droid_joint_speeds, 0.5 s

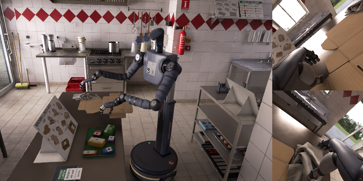R joints 7 37 10 95 16 -63 27, 552 -523 983, 18 -11 -98, 85 -48 21, 94, tips 15 -8 124, 21 101 125, 4 101 125, -12 102 122, -27 97 106. L joints 40 15 -76 89 -2 -49 57, 534 -87 904, 27 -15 -95, -83 47 -31, 45, tips 12 -16 124, 21 -75 125, 4 -76 125, -12 -76 122, -27 -78 109. Torso joints 830. Base. Camera 1150 1295 1740, -52 -77 -38, -84 55 3

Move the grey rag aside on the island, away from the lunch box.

[-0.24, 0.04, 0.21, 0.11, 0.05, 0.01, 0.02, 0.02, 0.000, 0.000, 0.000, 0.000, 0.000, 0.000, 0.000, 0.000, 0.000, 0.000, 0.000, 0.000, 0.000, 0.000, 0.000, 0.00, -0.11, -0.03, -0.04, 0.01, 0.00, -0.05, 0.54, 0.007, -0.005, 0.002, 0.000, 0.000, 0.000, 0.000, 0.000, 0.000, 0.000, 0.000, 0.000, 0.000, 0.000, 0.000, 0.000, 0.018, 0.000, 0.077]
